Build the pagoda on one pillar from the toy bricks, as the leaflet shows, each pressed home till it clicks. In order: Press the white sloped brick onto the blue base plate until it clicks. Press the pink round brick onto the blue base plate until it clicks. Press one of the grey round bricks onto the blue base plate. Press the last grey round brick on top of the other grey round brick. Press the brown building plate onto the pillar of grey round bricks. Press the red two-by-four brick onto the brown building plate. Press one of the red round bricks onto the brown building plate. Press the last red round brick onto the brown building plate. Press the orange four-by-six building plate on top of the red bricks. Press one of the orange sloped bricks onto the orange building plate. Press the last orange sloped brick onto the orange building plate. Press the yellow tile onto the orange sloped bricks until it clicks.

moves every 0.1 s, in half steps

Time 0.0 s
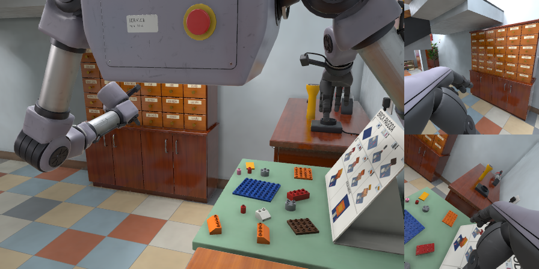C518 R582555470500600500532500595096t515488623i526605624m505606625r484606622l460602603e603550384 L429574548530575559564530429096t515512623i526395624m505394625r484394622l460398603e406563425

hold
R500494500 L500494500
R500482500e500482500 L500482500e500482500
R500464500e500464500 L500464500e500464500
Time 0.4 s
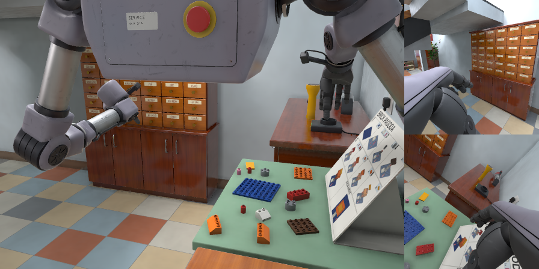C518 R582553470500600500532500595096t515488623i526605624m505606625r484606622l460602603e603549384 L429571548530575559564530429096t515512623i526395624m505394625r484394622l460398603e406562425

R500450500e501452502 L500450500e500452502
R500446500e503452505 L500446500e498454501
R500450500e503454505 L500450500e498456501
R500456500e500456500 L500454500e500456502
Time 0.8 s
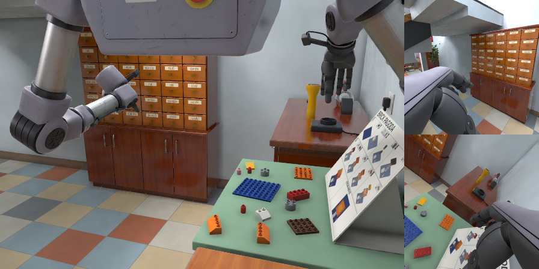C518 R582542470500600500532500595096t515488623i526605624m505606625r484606622l460602603e603539385 L429560548530575559564531429096t515512623i526395624m505394625r484394622l460398603e406552426

R500460500e499458498 L500460500e502458500
R500466500e495460495 L500466500e504458499
R500480500e494472492 L500480500e505470497
L500494500
